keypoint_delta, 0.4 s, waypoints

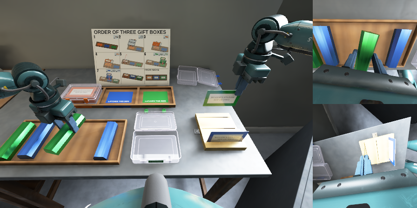R 299 314 405, 1 100 0, 1 0 -100, 1. L -311 396 303, 1 100 2, 98 -1 -21, 44. Base. Head 0 43. Camera 478, 0 68 73, 100 0 0

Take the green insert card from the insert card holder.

R500485500500500505500500496 L609501495485501477517500523 B500500500
